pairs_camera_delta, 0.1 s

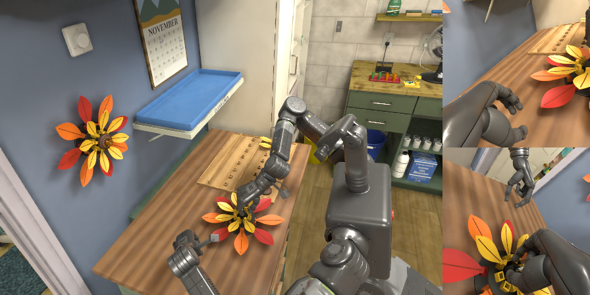R 97 248 1089, -4 77 64, -95 18 -27, 7, tips 16 31 124, 16 62 126, 7 44 68, -10 41 61, -22 40 55. L -83 354 1002, 29 57 77, 46 62 -64, 26, tips 15 -26 124, 24 -68 126, 6 -67 125, -10 -40 66, -21 -39 60. Base. Camera 920, -6 -82 -57

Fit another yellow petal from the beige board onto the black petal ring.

R: position x=+20 y=-38 z=+23 rotation rx=-0.9 ry=-2.8 rz=-3.0 grip=-1 thumb thumb_x=+0 thumb_y=+0 thumb_z=+0 index index_x=+0 index_y=+0 index_z=+0 middle middle_x=+0 middle_y=-1 middle_z=+3 ring ring_x=+0 ring_y=-1 ring_z=+4 little little_x=+1 little_y=+0 little_z=+1 | L: position x=+0 y=+0 z=+0 rotation rx=-0.1 ry=+0.0 rz=+0.0 grip=+1 thumb thumb_x=+0 thumb_y=+0 thumb_z=+0 index index_x=+0 index_y=+0 index_z=+0 middle middle_x=+0 middle_y=+0 middle_z=+0 ring ring_x=+0 ring_y=+0 ring_z=+0 little little_x=+0 little_y=+0 little_z=+0 | base forward=+0 left=+0 turn_left=+0.0
